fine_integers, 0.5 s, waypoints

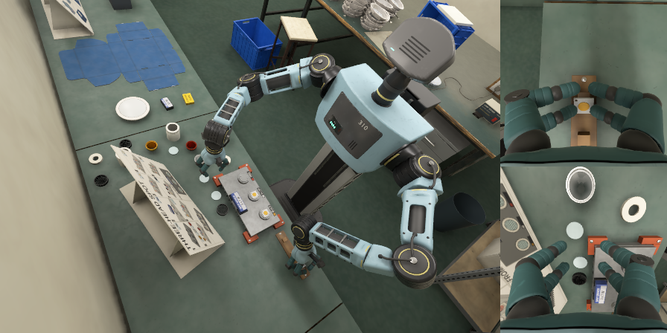R 525 -179 102, 1 0 -100, -100 -1 -1, 46, tips 19 -31 131, 19 31 131, -19 31 131, -19 -31 131. L 376 314 18, 0 55 -84, 100 0 0, 8, tips 19 13 107, 19 -12 107, -19 -16 109, -19 17 109. Base. Camera 783 243 944, -40 -36 -84, -85 49 19
52476,-17860,10223,-22237,22094,-12,4564,1861,-3099,13107,1857,3085,13090,-1857,3085,13095,-1857,-3070,13113,37561,31424,1848,-18939,-18962,-5654,837,1855,1287,10728,1857,-1170,10670,-1857,-1608,10921,-1857,1677,10923,0,0,0

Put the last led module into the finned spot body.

52465,-17867,10234,-22236,22094,-14,4618,1861,-3208,13118,1857,3088,13094,-1857,3087,13099,-1857,-3084,13113,37552,31170,3451,-18940,-18962,-5660,806,1855,1358,10713,1857,-1204,10685,-1857,-1136,10685,-1857,1214,10634,8,-2,0
